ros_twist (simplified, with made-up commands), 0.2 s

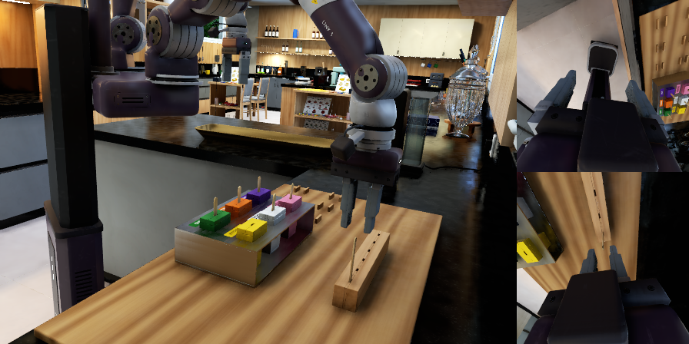R 174 -686 163, 0 1 -100, 50 -87 -1, 26. L 348 39 337, 0 0 -100, 0 -100 0, 94. Base. Camera -300 -1109 404, 53 80 -27, 84 -54 6

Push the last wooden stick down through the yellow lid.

right_twist: {linear: {x: 0.004, y: 0.000, z: -0.057}, angular: {x: 0.00, y: 0.00, z: 0.00}}
right_gripper: {position: 0.026}
left_twist: {linear: {x: 0.000, y: 0.000, z: 0.000}, angular: {x: 0.00, y: 0.00, z: 0.00}}
left_gripper: {position: 0.094}
cmd_vel: {linear: {x: 0.000, y: 0.000}, angular: {z: 0.00}}
